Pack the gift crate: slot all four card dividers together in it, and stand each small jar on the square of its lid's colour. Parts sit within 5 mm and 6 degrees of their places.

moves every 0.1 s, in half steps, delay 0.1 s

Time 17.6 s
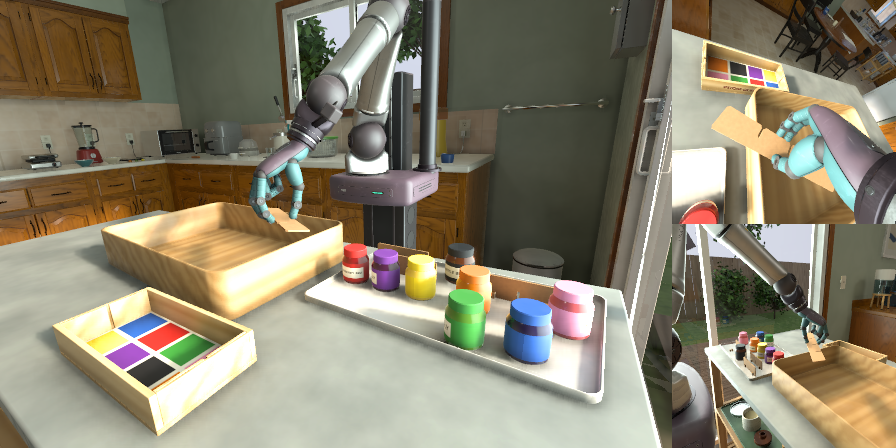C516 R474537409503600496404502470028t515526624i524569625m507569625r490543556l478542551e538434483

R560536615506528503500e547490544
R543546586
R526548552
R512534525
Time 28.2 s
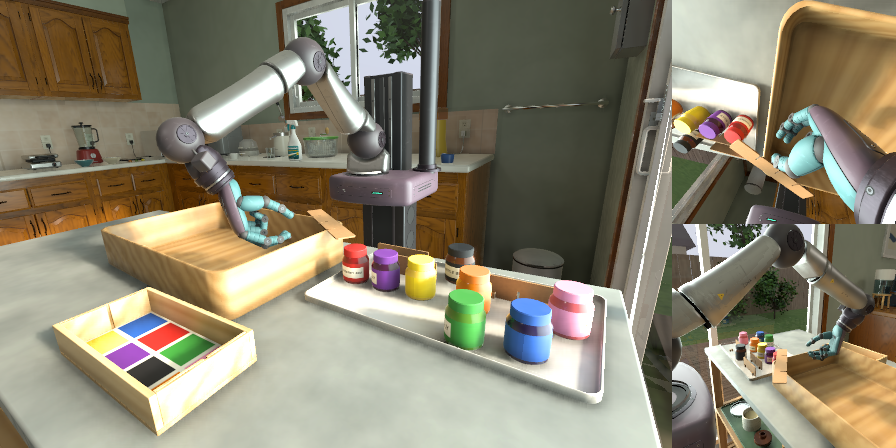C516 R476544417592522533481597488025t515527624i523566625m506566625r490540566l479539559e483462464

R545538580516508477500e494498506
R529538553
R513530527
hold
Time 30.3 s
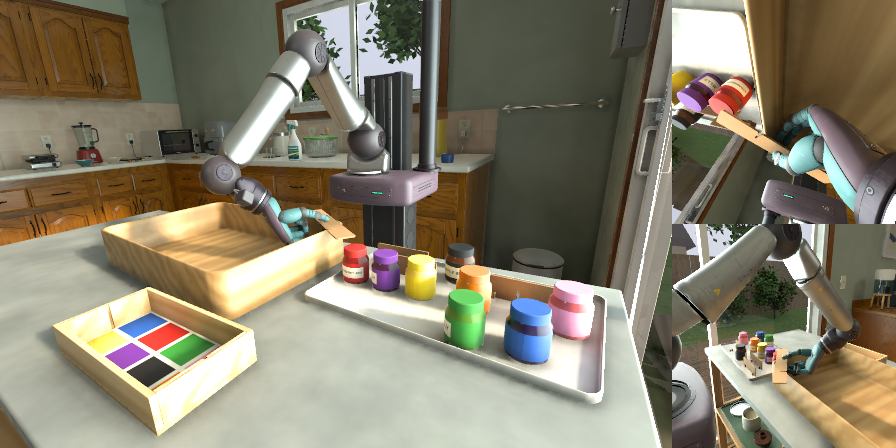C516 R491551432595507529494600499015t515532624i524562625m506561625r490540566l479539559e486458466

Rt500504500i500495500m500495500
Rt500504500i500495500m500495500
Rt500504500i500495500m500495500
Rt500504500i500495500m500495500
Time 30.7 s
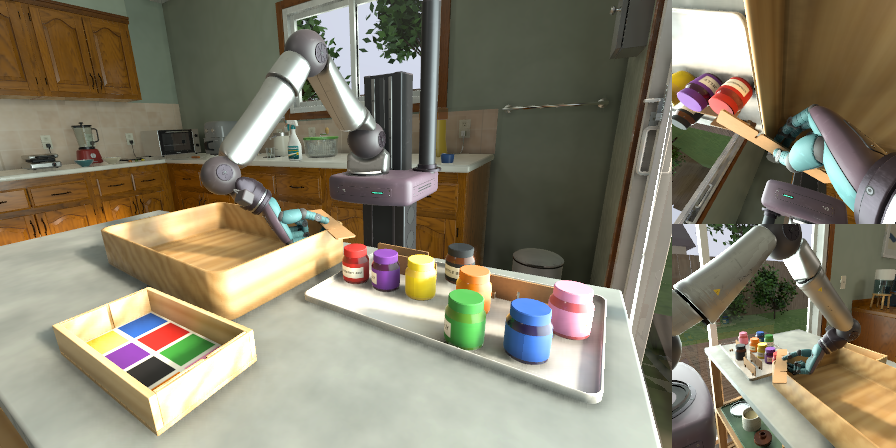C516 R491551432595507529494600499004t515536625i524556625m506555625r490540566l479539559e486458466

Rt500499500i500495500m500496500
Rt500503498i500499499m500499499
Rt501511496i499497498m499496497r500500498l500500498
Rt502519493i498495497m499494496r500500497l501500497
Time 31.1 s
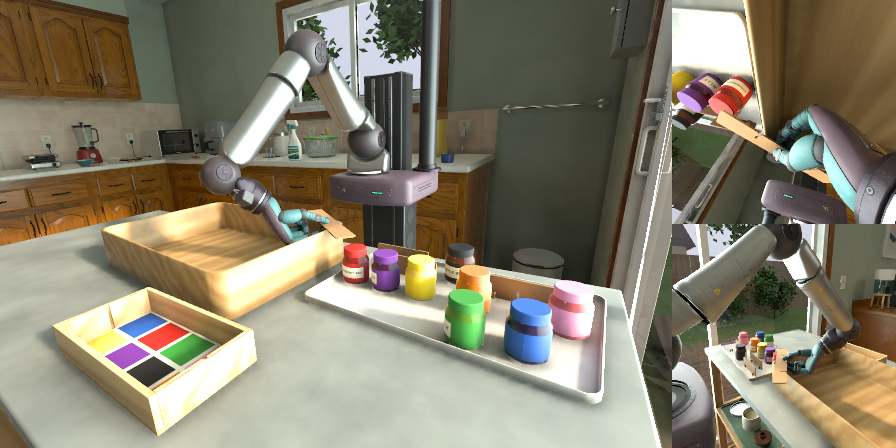C516 R491551432595507529494600499000t515537624i524552625m506552625r490540565l479539559e486458466

Rt502519493i498493497m499493496
Rr500500497l501501497
R498492501m500492496r500500497
R498484501l500500498
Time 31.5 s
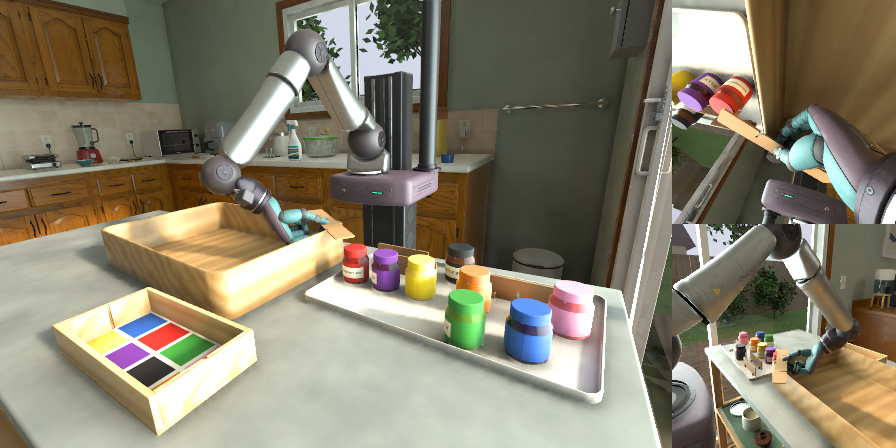C516 R491551432595507529494600498000t515539624i523552624m506552624r490540561l479540555e486458466

R499474503r500500497l500500498
R499470503t501517493l500500498
R500476504
Rm498492496r500501498l500501498
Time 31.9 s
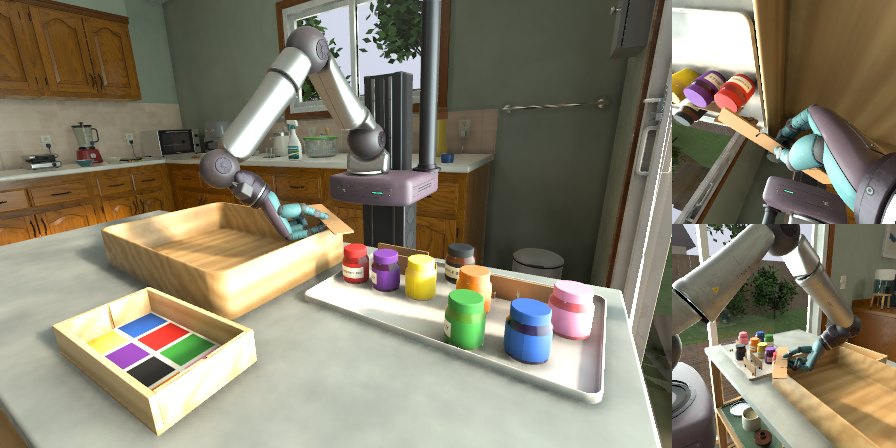C516 R491547432595507529493600498000t516539623i523552625m507552625r490540559l479540553e487456467

hold
R501496502
Rr499501499l500501499
R501498502
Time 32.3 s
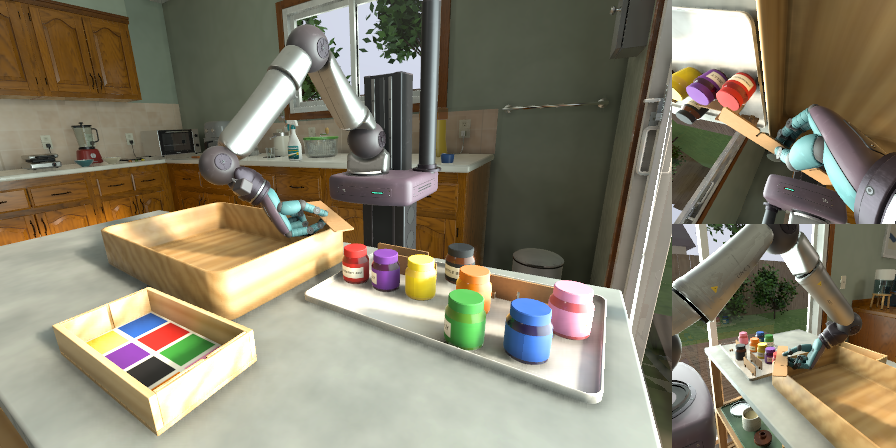C516 R491546432596507529493600499000t515539623i523552625m506552625r490541557l478541551e487455468

R501490502
R498476501r500501499
R492452491497500502500
R480428474494498506500
R465420448487494514500
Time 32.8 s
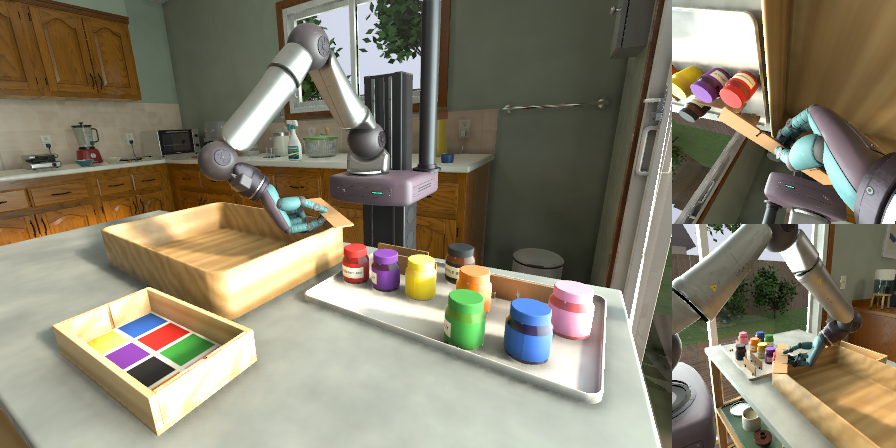C516 R490542431595507529493600498000t515539623i523552625m506552625r490542556l478542551e489453469

R448426424480488525500
R436440403471484538500
R430456393465480548500
R428468389460478554500
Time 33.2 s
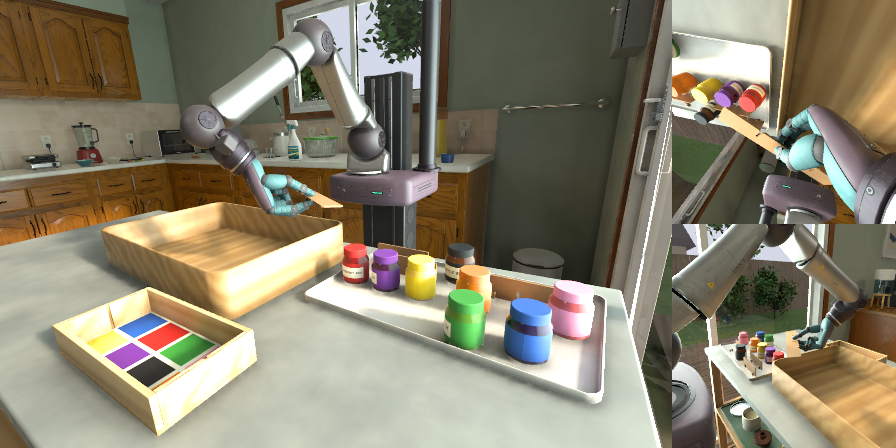C516 R483532421592521533482598488000t515539623i523552625m506552625r490542556l478542551e490452469

R430478388457476557500
R429484386455476558500
R429488386455476558500
R428490389455476558500
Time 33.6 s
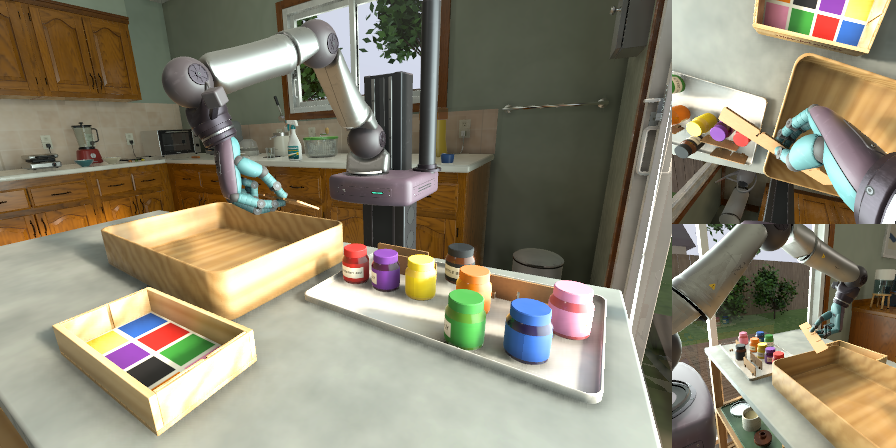C516 R471529402576555535457582463000t515539623i523552625m506552625r490542556l478542551e493454466

R428492389455476558500
R429494391455474558500
R431496390455474561500
R432502391455476561500e524518474
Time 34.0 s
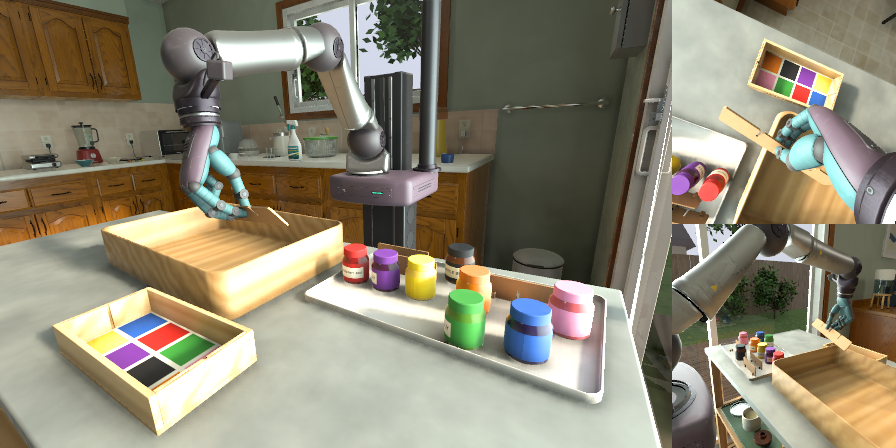C516 R457529381545586525440550437000t515539623i523552625m506552625r490542556l478542551e496457461

R430512393455476561500
R432528396456478556500t500516494m500491495r500501500
R435546401460478551500
R443570418469484541500
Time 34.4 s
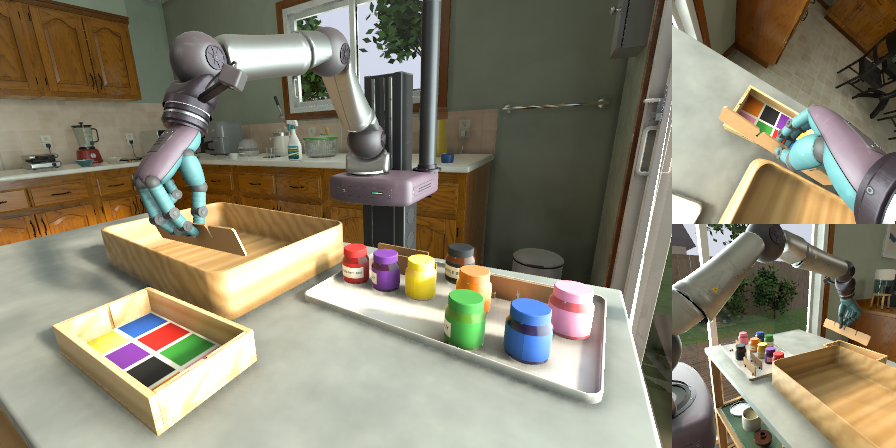C516 R445532362512599506440512421000t515539623i523552625m507552625r490543556l478542551e498462457

R457590439478488529500
R472596463487494517500
R485584483
R493560495
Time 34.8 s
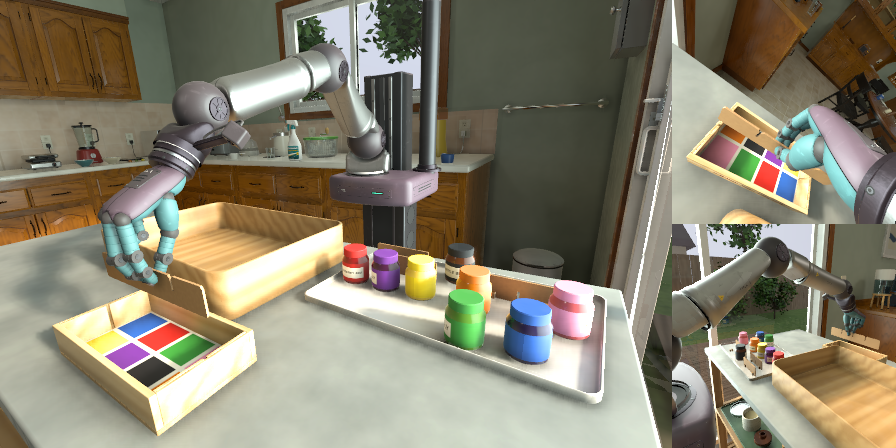C516 R437545352497600495445494417000t515539624i523552625m508552624r490543556l478542551e496471452

hold
R499512503498500501500
hold
hold
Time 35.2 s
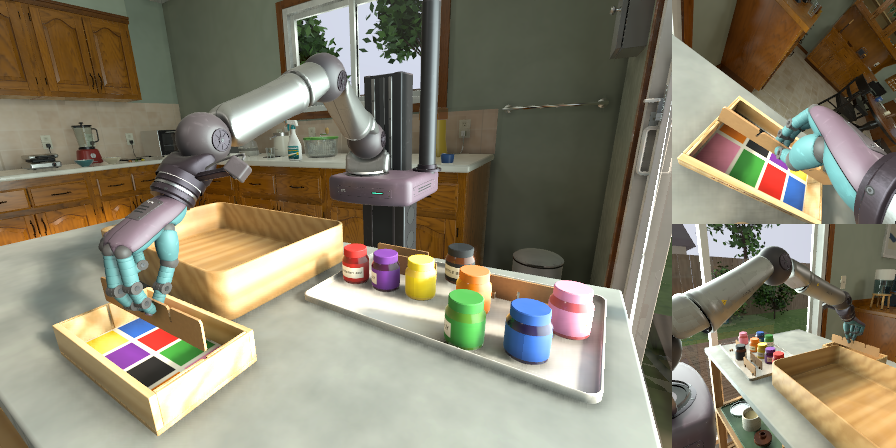C516 R437551351496600494445493417000t515539624i523552625m508552624r490543556l478542551e496473451

hold
R498502504501500502500
R497504502
R498506501502498503500
R499506503
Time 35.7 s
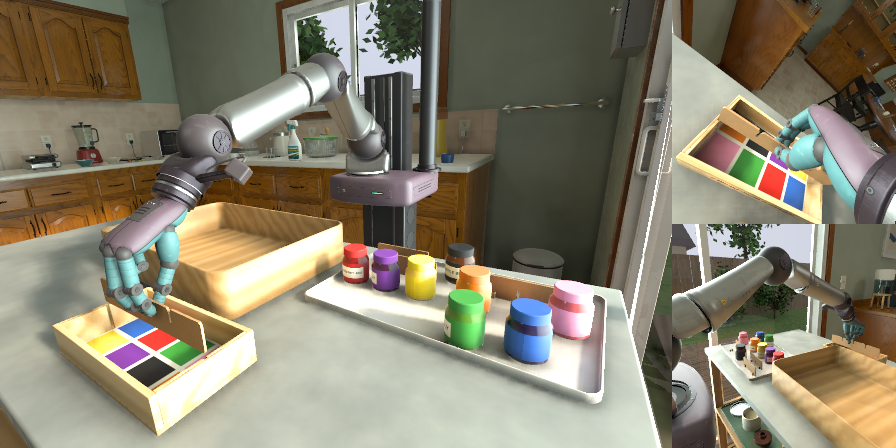C516 R437551351495600494445492417000t515539624i523552625m508552624r490543556l478542551e496474451

R501504502501500502500
R498502501
R497500499500502500500
R497500499500502500500
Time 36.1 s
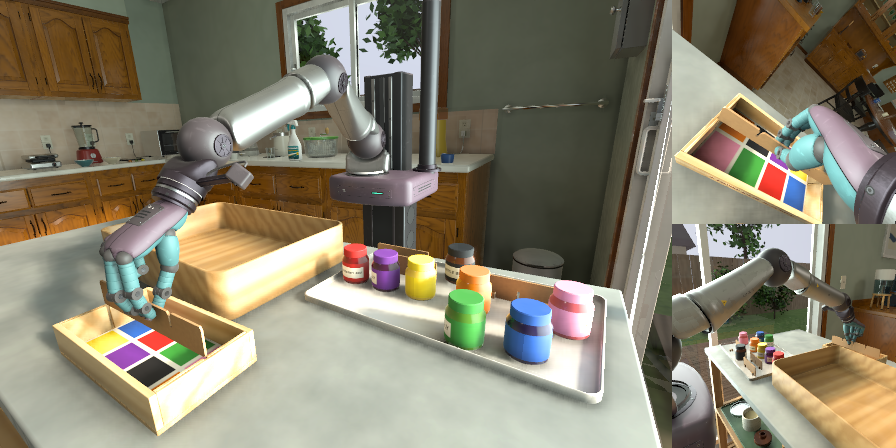C516 R436552351494600495445492417000t515539624i523552625m508552624r490543556l478542551e496475450

R497500499
hold
R499500503499500498500
R500500504499498498500
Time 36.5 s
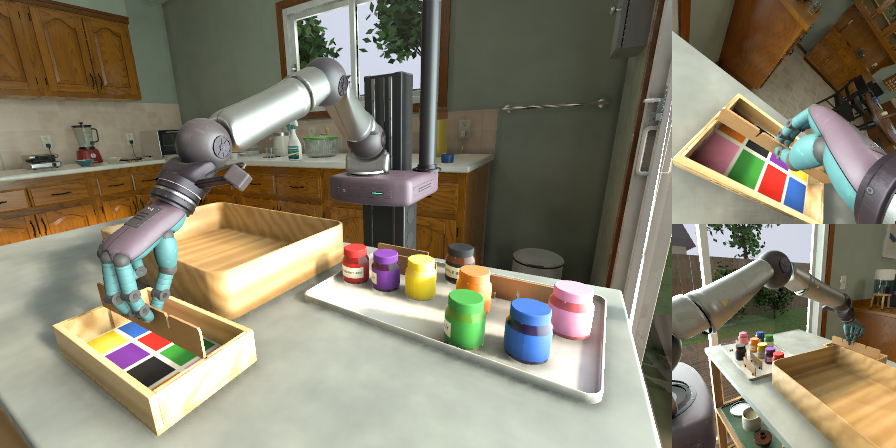C516 R436553350494600495445493417000t515539624i523552625m508552624r490543556l478542551e496476450

R500500507496498498500
R500500507
R501500509499502498500t501517494i499494498m498490495
R502500508499504498500
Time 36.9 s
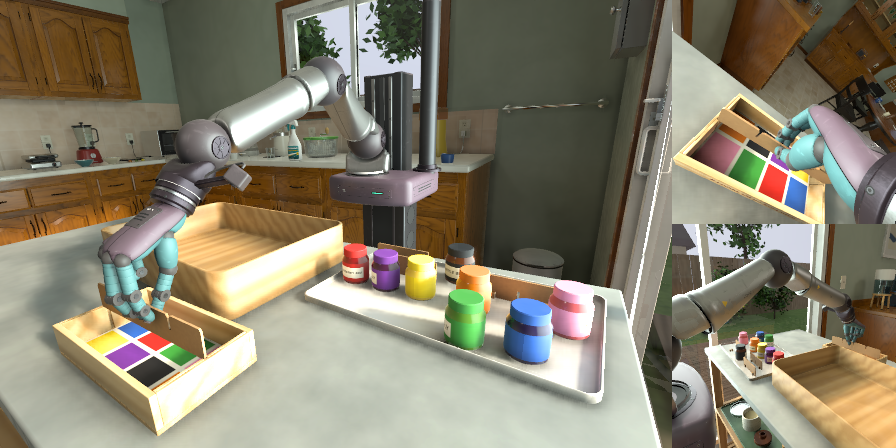C516 R436553351495600494445492417000t515539624i523552625m508552624r490543556l478542551e495475450

R502498508499506498500
hold
R500498504
R499500503500498500500
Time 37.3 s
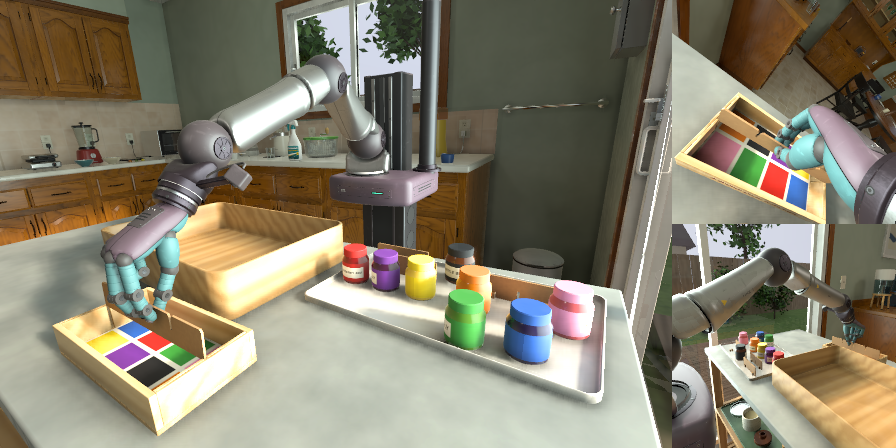C516 R437553351496600494443492418000t516539624i523553625m508552625r490543556l478542551e496474450

R498500501500496500500
R497500499500494500500
R496500498500494500500
hold
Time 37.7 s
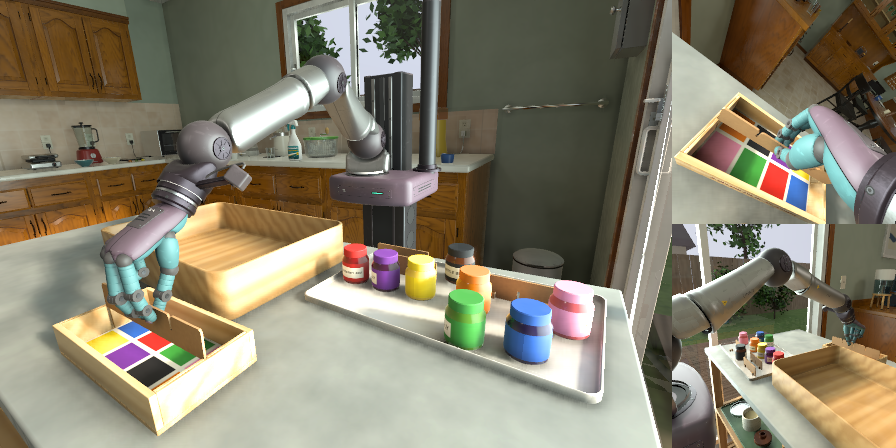C516 R436553351496600494445492417000t516539624i523553625m508552625r490543556l478542551e495475451

hold
R499498503
hold
hold
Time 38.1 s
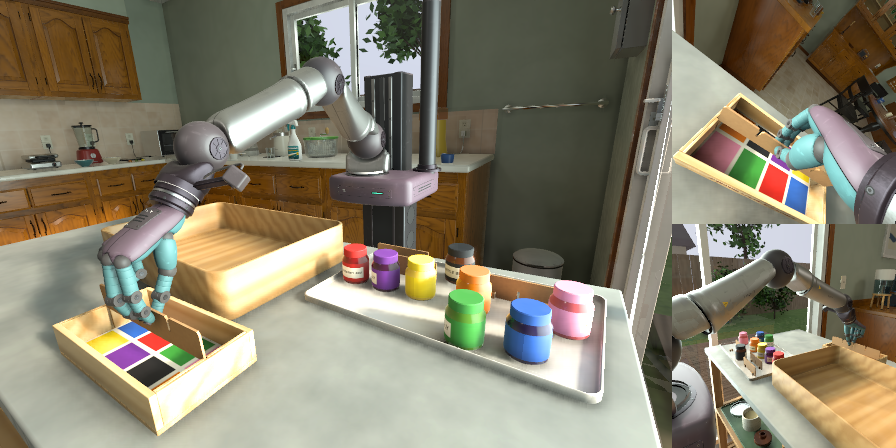C516 R436554351496600494446492416000t516539624i523553625m508552625r490543556l478542551e494475451

R502514503497502499500
R503530505496502500500
R503546505494500501500
R501550506493500504500
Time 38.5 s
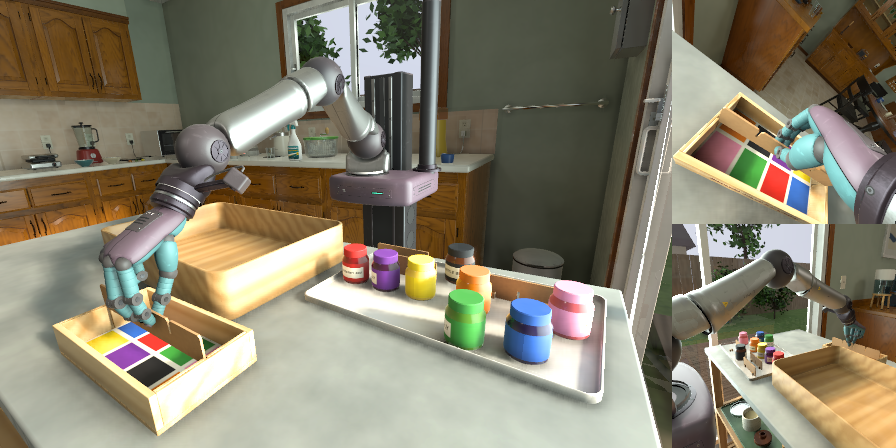C516 R436556351496600492446491417000t516539624i523553625m508552625r490543556l478542551e494476450

R501546506
R500538504
R500524504497500499500t501516493i499494497m497490494
hold
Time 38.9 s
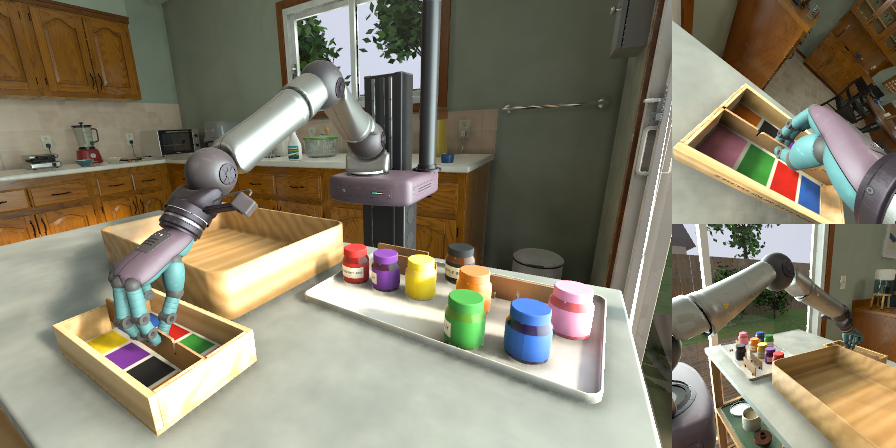C516 R436562351494599490446488417000t516539624i523553625m508552625r490543556l478542551e494477450

hold
Rt502516494m501492496
hold
hold
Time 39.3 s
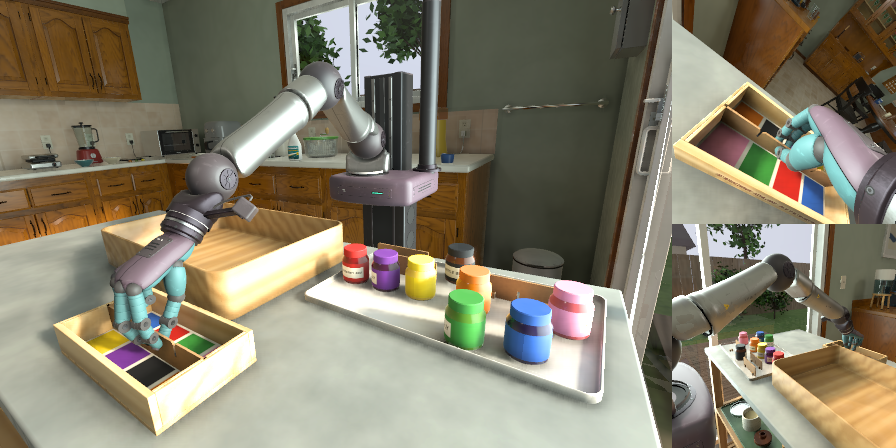C516 R436563351494599489446488417000t515539623i524553624m505552624r490543556l478542551e493478450

Rm499491495
hold
hold
hold
hold
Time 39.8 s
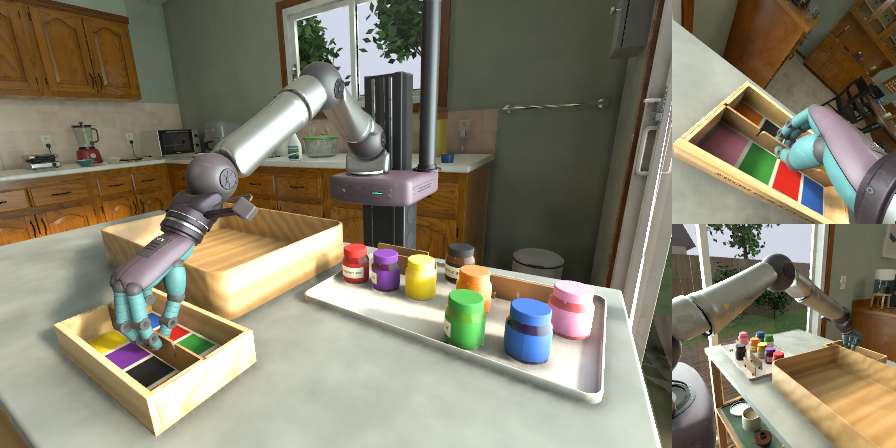C516 R436563351494599489446488417000t516540624i524553625m506552624r490543556l478542551e494478450

hold
hold
hold
hold
hold
hold
hold
hold
hold
hold
hold
hold
Rt500516494
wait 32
Ri498493497m500492496
hold
hold
hold
hold
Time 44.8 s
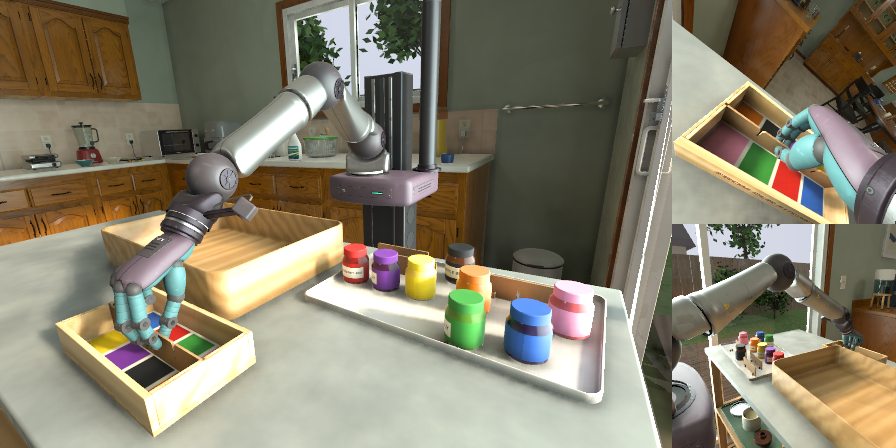C516 R436563351494599489446488417000t515540624i524553624m507552624r490543556l478542551e494478450

hold
hold
hold
hold
hold
hold
hold
hold
hold
hold
hold
hold
hold
hold
hold
hold
hold
hold
hold
hold
hold
hold
hold
hold
hold
hold
hold
hold
hold
hold
hold
hold
hold
hold
hold
hold
hold
Rm499491495
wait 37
Rt502516494m498490495
hold
hold
hold
hold
hold
hold
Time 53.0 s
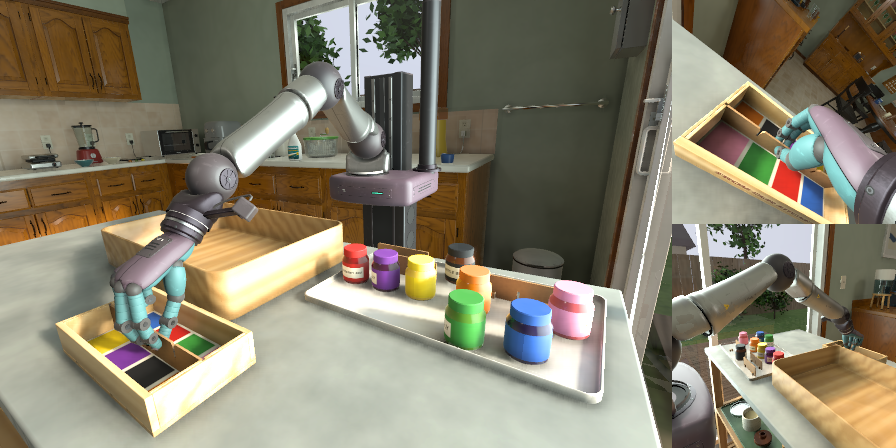C516 R436563351494599489446488417000t516540624i524553624m506552624r490543556l478542551e494478450

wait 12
Rt500516494m499491495
hold
hold
hold
hold
hold
hold
hold
hold
hold
hold
hold
R499500503t500513495i499494498m500493496
R499498503t500506498i499498499m500497498
Rt500499500i500501500m500501500
R499494503t500497500i500503500m500503500
R502478503t500495500i500504500m500504500
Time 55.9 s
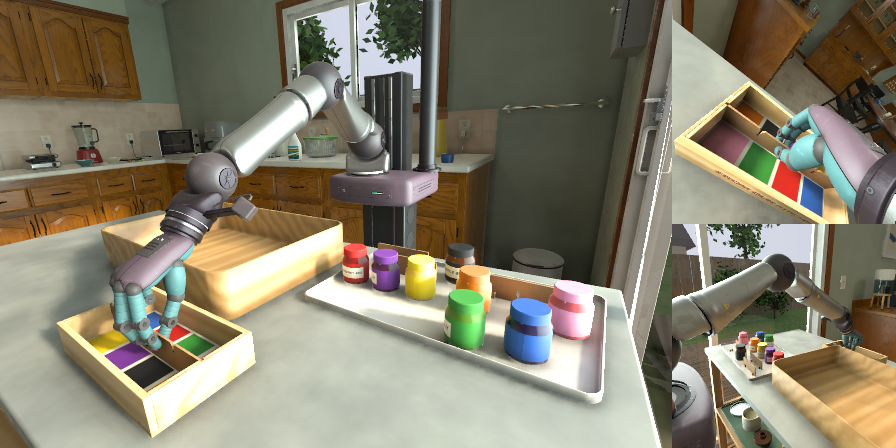C516 R436563351494599489446488417000t515539624i524554625m506553624r490543556l478542551e494478450

R505460504i500504500m500504500
R527436507m500505500r500499502l500499501
R557426511501500502500t500498501i500503501m500504501r500497503l500498504
R593432517503502505500m500503501r500498506l501497504
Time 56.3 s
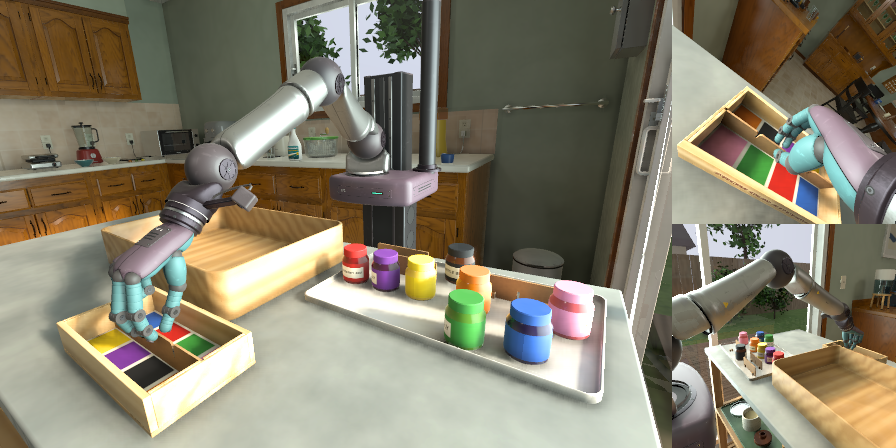C516 R438557351495599489446488417009t515534624i524558625m506558624r490542557l478541551e497471451

R622448522506502506500m500502501r500499505l501499505
R639468523508502509500t500499500i500501500
R646480524508504509500r500500502l500500503
R647490525509504511500r500500502
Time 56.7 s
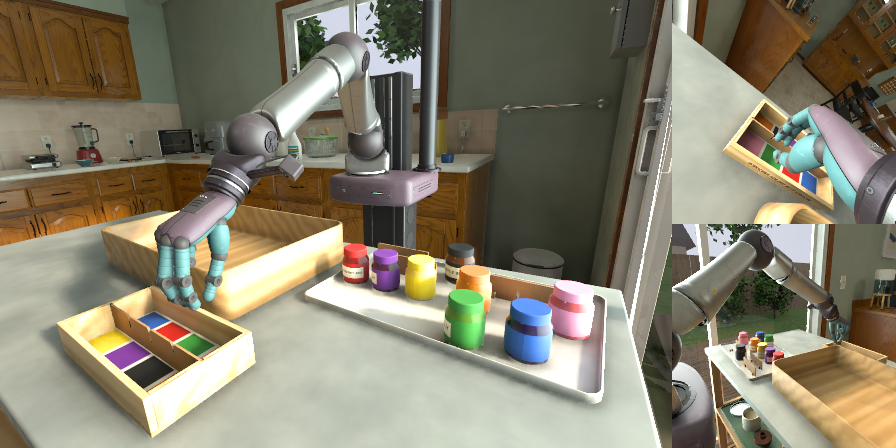C516 R458549354491599492446488417013t515533624i524560626m506561625r490541563l479539557e517461453

R648494527510504513500r500500502l500500502
R648496527510504513500r500500502
R650498526511504515500r500500502
R649498524510504513500
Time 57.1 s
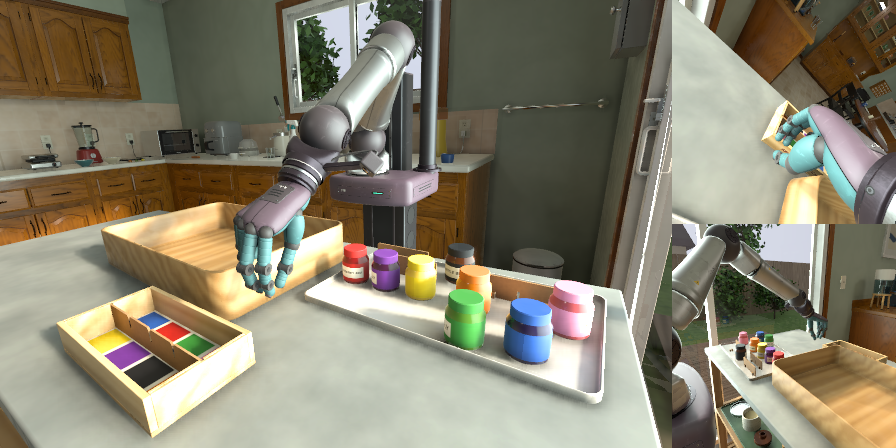C516 R482548358484599497444489418014t515532624i524561625m506561625r490541565l478539559e542459455

R650498523510504513500
R649498524510504513500
R650498523510504513500
R650500526511504515500e612542541
